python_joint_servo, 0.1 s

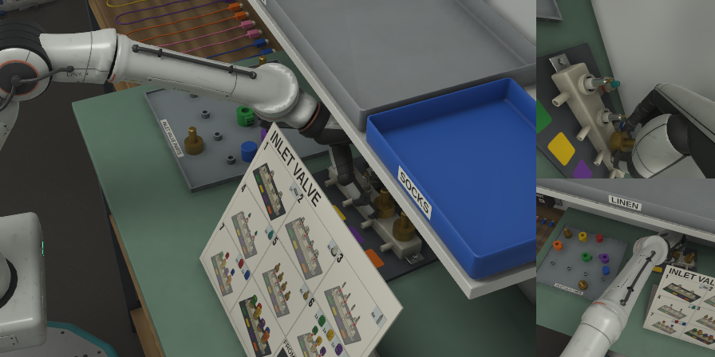R joints 1 26 88 -48 24 -6, 819 -97 62, 22 -57 -79, 94 33 2, 15, tips 21 40 177, 22 91 178, 9 62 95, -14 58 85, -30 57 76. Torso joints 320. Base. Camera 407 -1131 1130, 14 72 -68, 98 -22 -3
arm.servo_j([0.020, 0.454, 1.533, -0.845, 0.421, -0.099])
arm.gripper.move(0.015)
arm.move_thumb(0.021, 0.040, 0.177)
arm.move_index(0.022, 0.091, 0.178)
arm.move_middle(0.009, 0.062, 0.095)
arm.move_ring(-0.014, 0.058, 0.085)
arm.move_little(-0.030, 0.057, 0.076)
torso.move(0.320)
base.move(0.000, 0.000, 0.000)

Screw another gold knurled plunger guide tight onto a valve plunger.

arm.servo_j([0.004, 0.478, 1.491, -0.902, 0.509, -0.023])
arm.gripper.move(0.001)
arm.move_thumb(0.023, 0.060, 0.172)
arm.move_index(0.025, 0.073, 0.173)
arm.move_middle(0.009, 0.062, 0.091)
arm.move_ring(-0.014, 0.058, 0.081)
arm.move_little(-0.030, 0.058, 0.073)
